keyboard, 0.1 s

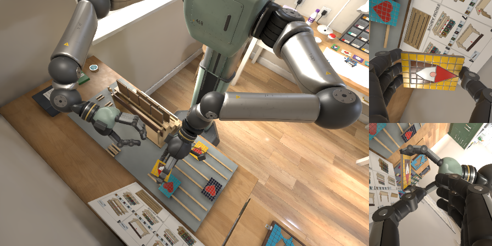R -90 545 253, 87 41 -28, 49 -64 59, 18, tips 0 -18 144, 23 16 146, 0 17 146, -23 16 147. L -4 639 176, -43 75 -51, -20 -63 -75, 83, tips 0 52 145, 23 -48 146, 0 -48 146, -23 -49 147. Base. Camera 1742, 9 86 50, 99 -11 0

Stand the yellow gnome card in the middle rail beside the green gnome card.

L> a2 r8 w6 k3 e3 l1 x15
